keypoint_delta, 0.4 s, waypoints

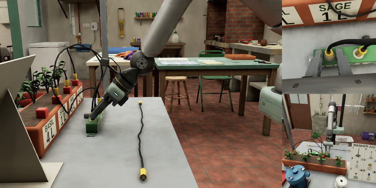R -150 260 803, -69 72 -2, -3 0 100, 26. Base. Camera 316, 0 24 97, 100 1 0

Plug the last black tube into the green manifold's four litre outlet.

R528458509522518501514511501 B500501500
